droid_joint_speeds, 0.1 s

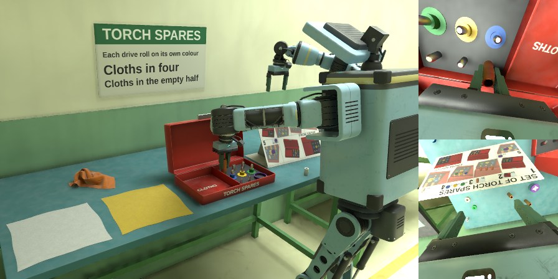R joints 115 11 -91 50 -80 101 -141, 579 -117 361, 2 1 -100, 0 100 0, 110. L joints 85 51 -96 95 -101 74 -134, 461 304 53, 1 1 -100, 0 100 1, 22. Torso joints 514. Base. Camera -646 1194 665, 77 -55 -32, -58 -82 4

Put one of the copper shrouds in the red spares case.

[0.00, 0.00, 0.00, 0.01, 0.00, 0.00, 0.01, 0.00, 0.00, 0.00, 0.00, 0.01, 0.00, 0.00, 0.00, 0.67, 0.000, 0.000, 0.000, 0.00]
